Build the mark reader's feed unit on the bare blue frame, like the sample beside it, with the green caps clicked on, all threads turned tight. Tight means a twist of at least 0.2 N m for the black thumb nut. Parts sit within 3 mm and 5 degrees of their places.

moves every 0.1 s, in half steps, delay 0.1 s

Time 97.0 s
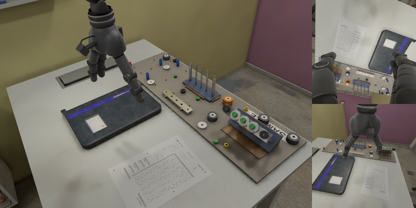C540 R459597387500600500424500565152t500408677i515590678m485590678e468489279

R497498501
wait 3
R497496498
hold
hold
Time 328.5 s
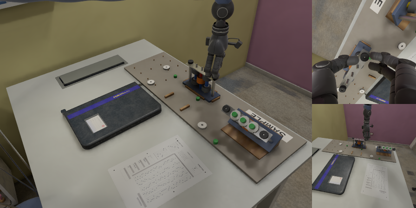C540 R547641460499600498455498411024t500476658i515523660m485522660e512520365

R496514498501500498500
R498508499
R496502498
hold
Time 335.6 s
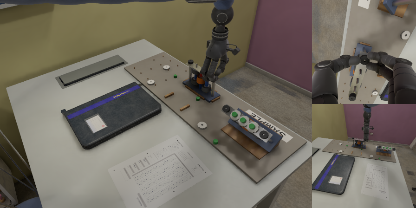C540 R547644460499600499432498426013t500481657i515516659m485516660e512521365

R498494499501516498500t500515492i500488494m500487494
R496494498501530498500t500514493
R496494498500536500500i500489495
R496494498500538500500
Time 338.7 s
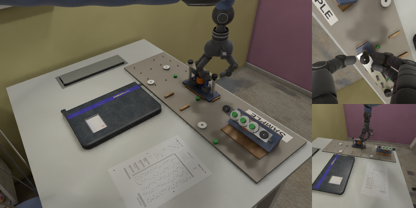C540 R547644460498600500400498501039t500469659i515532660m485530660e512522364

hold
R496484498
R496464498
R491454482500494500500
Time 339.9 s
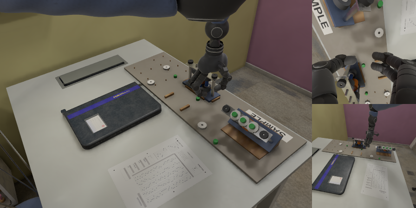C540 R536650433499600499407498464038t500469659i515529660m485529660e510519337

R469558426500472500500
R473552434502476501500
R479540450502482501500
R488522470500488500500
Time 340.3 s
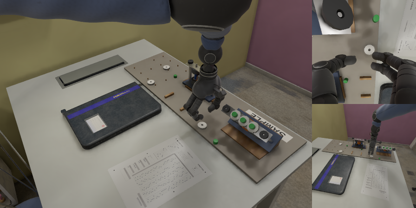C540 R530663418499600499416499447038t500469659i515529660m485529660e508519329

R493506488
hold
hold
R498496499
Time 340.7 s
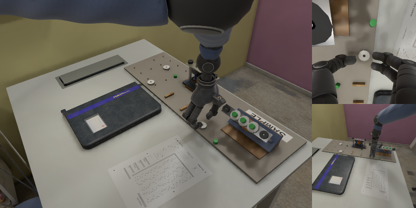C540 R529665415499600499418499443038t500469659i515529660m485529660e508518328

R498504499500496500500
R497514501500490500500
R497520501500490500500
R496522498
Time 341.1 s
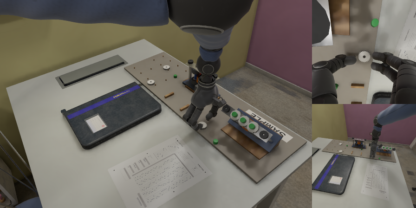C540 R529668416499600499421498439038t500469659i515529660m485529660e509519330

R496520498
R499514497500500500500
R499508497
R498504499
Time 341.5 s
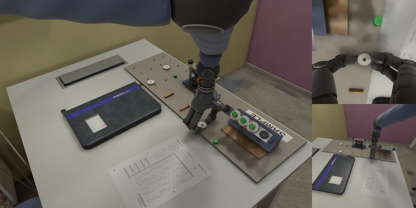C540 R529672415498600499421498439038t500469659i515529660m485529660e509520332

hold
R496500500
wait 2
Rt500504500i500495500m500495500
R496498498
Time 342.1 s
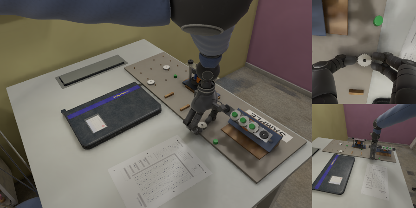C540 R529672416499600499421498439037t500469658i515528660m485529660e509520332

Ri500495500m500495500
R496498498t500503500i500495500m500495500
Rt500503500i500495500m500495500
Rt500503500i500495500m500495500
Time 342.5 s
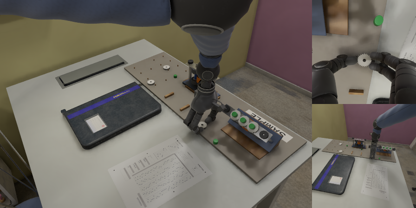C540 R529672416499600499421498439027t500473658i515522660m485522660e509520332

Rt500499500i500499500m500499500
Rt500501499i500499499m500499499
Rt500502499
Rt500504499i500498499m500498499
R498490499
R498476499t500503500
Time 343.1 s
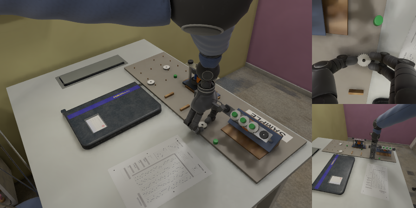C540 R529672416498600499421498439026t500473658i515521660m485521660e509520332

R500458513i500497499m500497499
R505444536
R509436555500502500500
R511434562
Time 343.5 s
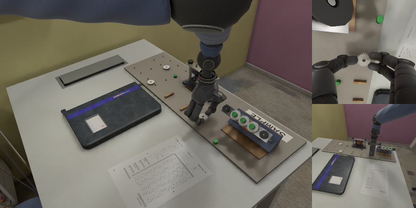C540 R531661423498600499421498439025t500473659i515521660m485521660e509520333

R512430565500502500500
R511430567500502500500e509500546
R513430568500502500500e509498551
R513432568498502499500e510500555
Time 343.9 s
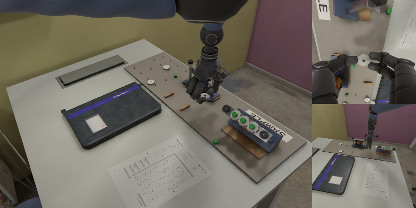C540 R534646437498600500420498440025t500473659i515521660m485521660e511519341

R513442572498504499500e509500566
R515456582
R517470587500502500500
R517484587
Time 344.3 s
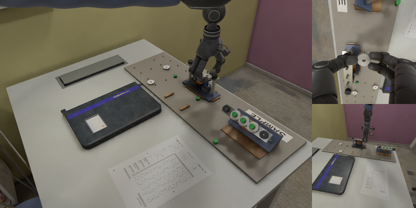C540 R538637455498600499419498442025t500473659i515521660m485521660e512519356

R515496576499502497500
R509508553499502497500
R503508528501502498500
hold
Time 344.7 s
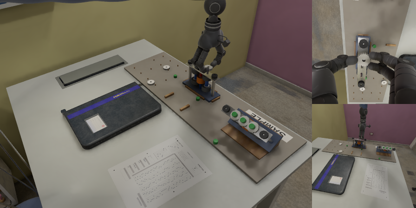C540 R541638468498600499418498443025t500473659i515521660m485521660e512521370

R498496499
hold
hold
hold
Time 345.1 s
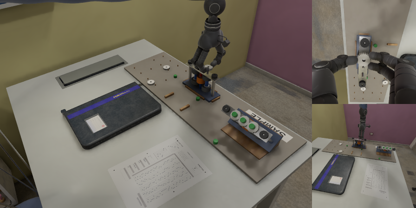C540 R541638468499600499418498443025t500473659i515521660m485521660e512521370

R496500500500502500500
R494504499
R496506498
R496506498
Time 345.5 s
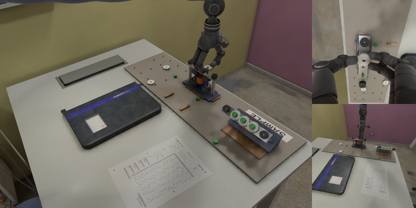C540 R540640468498600499417498444025t500473659i515521660m485521660e512521370

R496504498
R496504498
R498504499
R498506499
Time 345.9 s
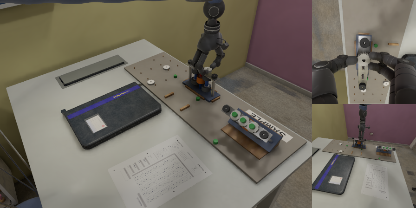C540 R540642468498600499417498444025t500473659i515521660m485521660e512522371

R496510498
R496512498
R496506498
R496500498
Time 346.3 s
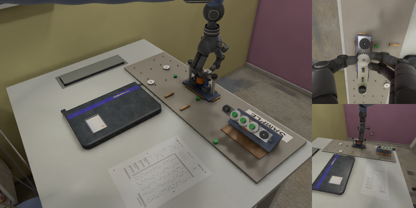C540 R540644468498600499417498444025t500473659i515521660m485521660e512523371

Rt500503498i500498500m500498500
hold
Ri500499500m500499500
R498494499t500501500
